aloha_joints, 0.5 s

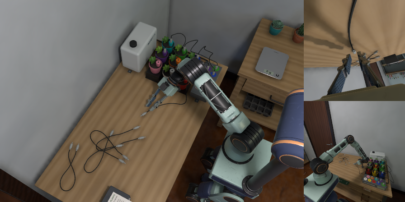R joints 17 62 -25 95 80 74 25, 541 -105 52, 34 68 -65, -89 45 1, 25. Torso joints 399. Base. Camera 179 608 1511, 22 -44 -87, -89 -46 0
[0.301, 1.084, -0.428, 1.662, 1.394, 1.291, 0.445, 0.18, 0.399, 0.000, 0.000, 0.000]

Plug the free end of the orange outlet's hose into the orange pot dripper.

[0.280, 1.129, -0.383, 1.641, 1.441, 1.248, 0.434, 0.18, 0.399, 0.000, 0.000, 0.000]
